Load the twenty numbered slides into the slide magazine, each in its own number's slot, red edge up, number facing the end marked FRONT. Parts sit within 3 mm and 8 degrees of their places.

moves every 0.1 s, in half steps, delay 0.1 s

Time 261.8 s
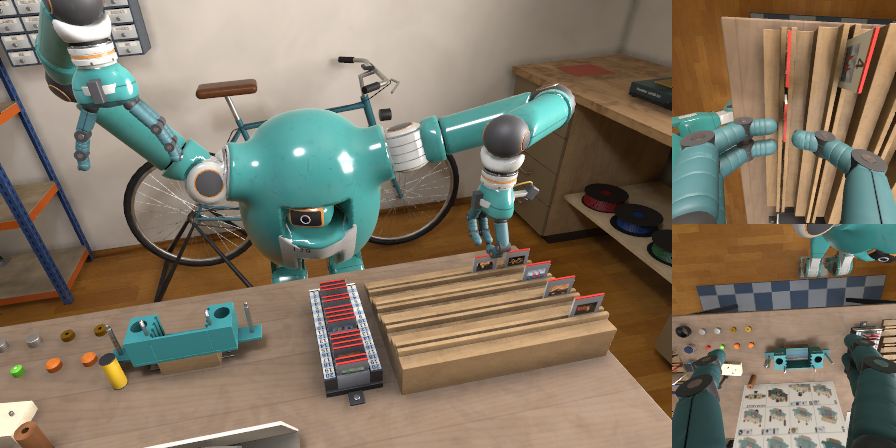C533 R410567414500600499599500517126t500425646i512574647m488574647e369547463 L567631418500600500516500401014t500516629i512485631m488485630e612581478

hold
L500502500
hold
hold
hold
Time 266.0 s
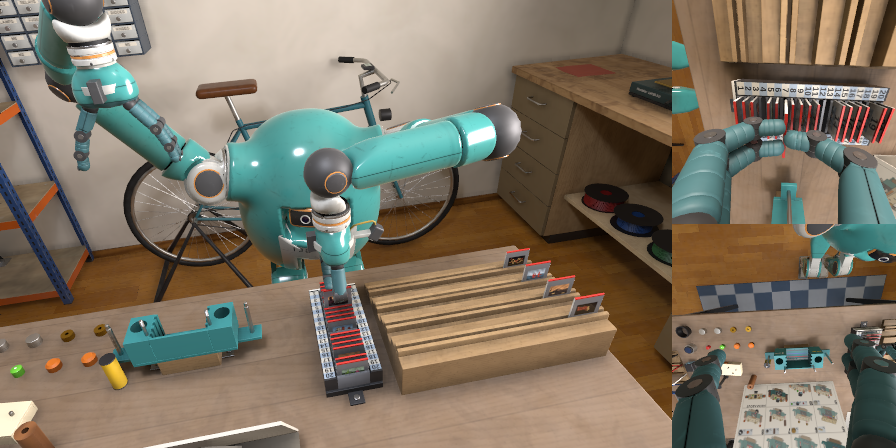C533 R410567414500600499599500517126t500425646i512574647m488574647e369546463 L493628389500600500516500401000t500509628i512494630m488493630e561570420

L500514500
L500516500
L500518500
L500518500
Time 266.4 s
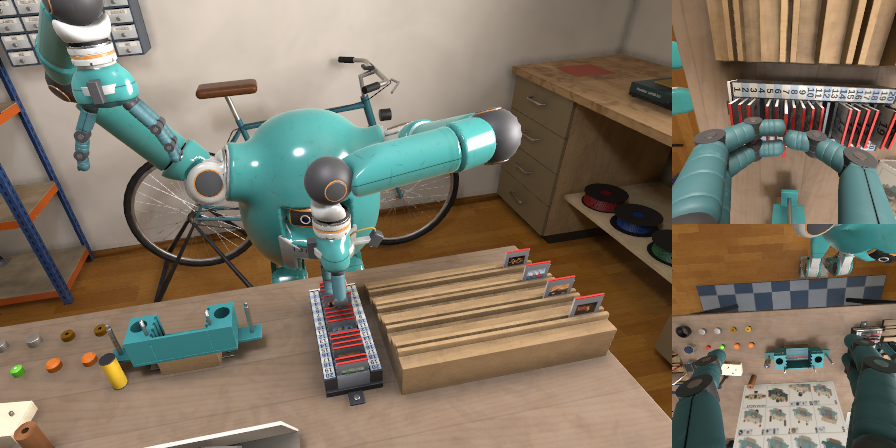C533 R410567414500600499599500517126t500425646i512574647m488574647e369546463 L493631389500600500516500401000t500509628i512494630m488493630e561571420

L502514499
hold
L500502500
hold
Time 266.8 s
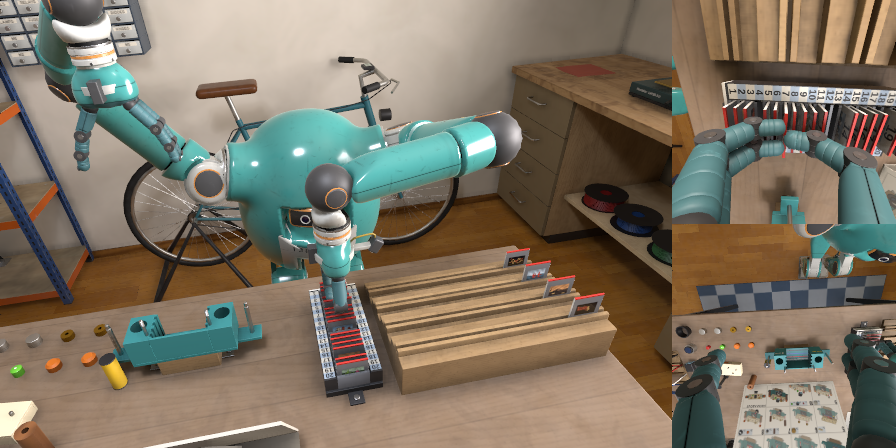C533 R410567414500600499599500517126t500425646i512574647m488574647e369546463 L493634389500600500516500401000t500508628i512494630m488493630e561573419

hold
L500502500t500495497i500505497m500505497
Lt500499500i500501500m500501500
Lt500502500i500499500m500499500
Lt500503500i500497500m500497500
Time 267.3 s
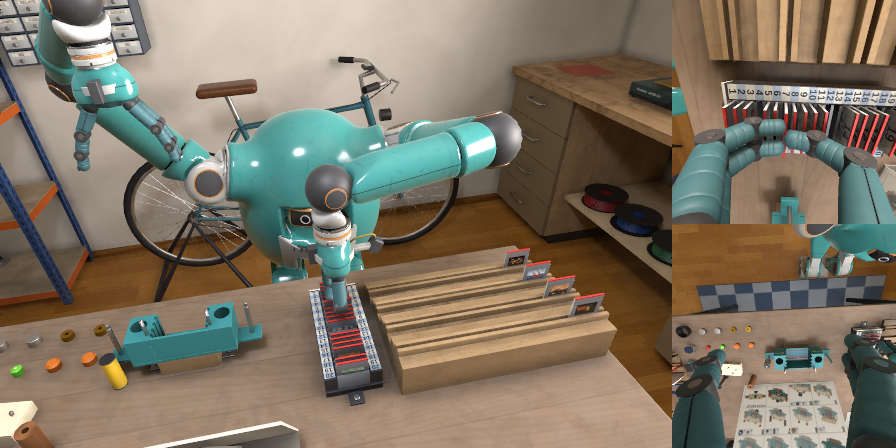C533 R410567414500600499599500517126t500425646i512574647m488574647e369546463 L493634389500600500516500401000t500509629i512493630m488493630e561573419

L500498500t500504500i500496500m500496500
L501494502t500506500i500492500m500494500
L503480500t500504500m500495500e502484509
L511464498i500496500m500496500
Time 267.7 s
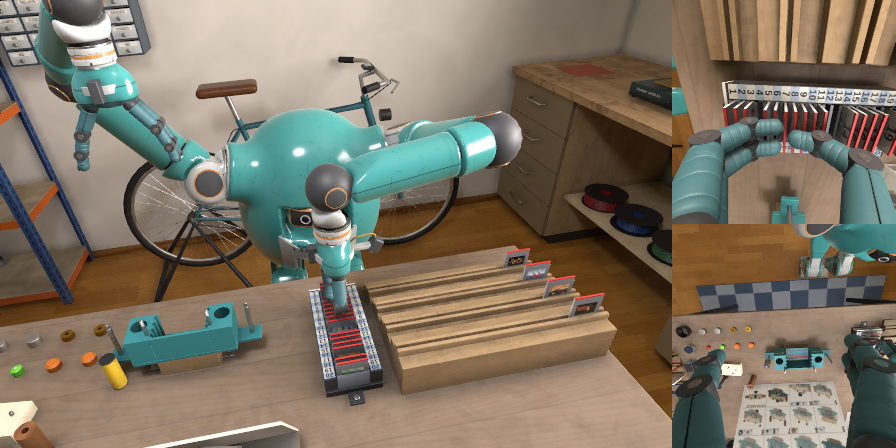C533 R410567414500600499599500517126t500425646i512574647m488574647e369546463 L493633389500600500516500401008t500514629i512489630m488489630e561572419

L536452493
L565450489
L586456487
L595466485
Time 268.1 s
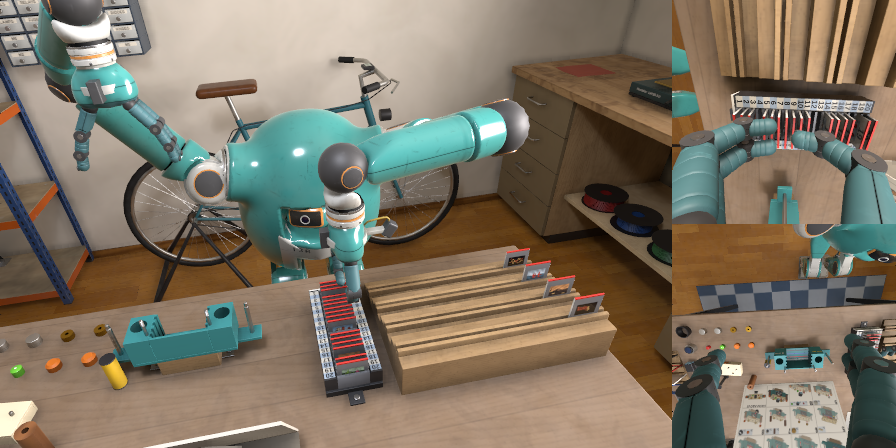C533 R410567414500600499599500517126t500425646i512574647m488574647e369547463 L500624387500600500516500401014t500516629i512485630m488485630e566569423

L599476483
L602482484
L603484482e553506537
L603486482499500498500e547500539
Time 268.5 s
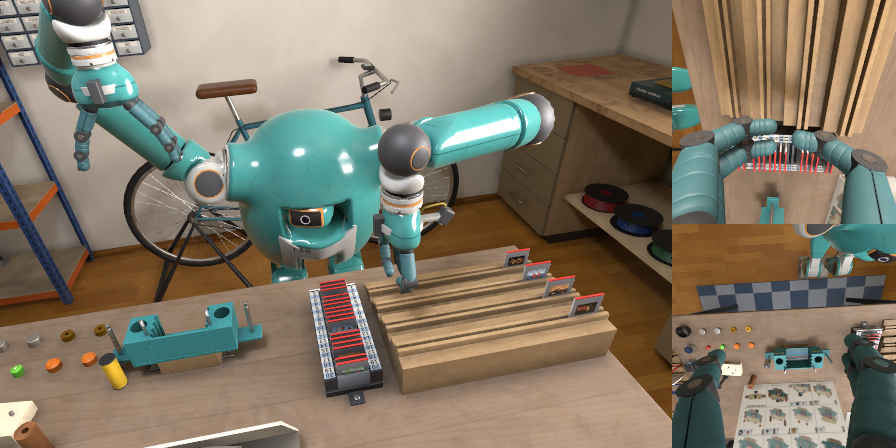C533 R410567414500600499599500517126t500425646i512574647m488574647e369547463 L522618384499600500516500401014t500516629i512485630m488485630e580570431

L602490484
L602492484
L601494482
L602496481
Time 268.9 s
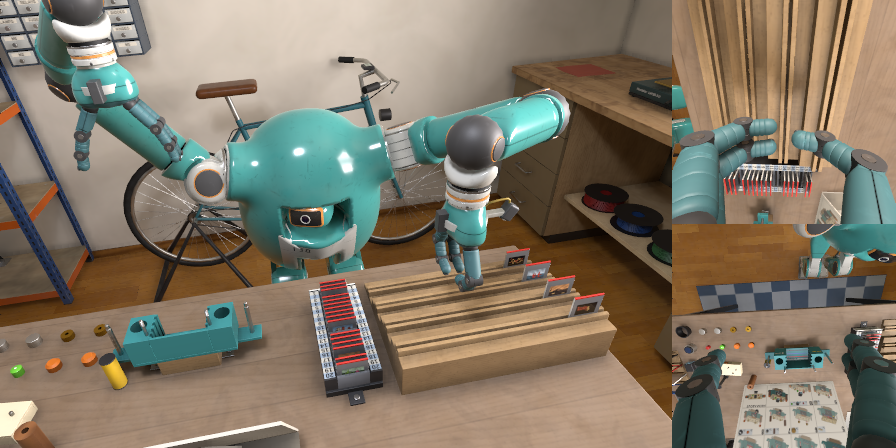C533 R410567414500600499599500517126t500425646i512574647m488574647e369546463 L545616381500600500516500401014t500516629i512485630m488485630e590571439

L603498482
L603500482
L602502484
L601504482e513508515
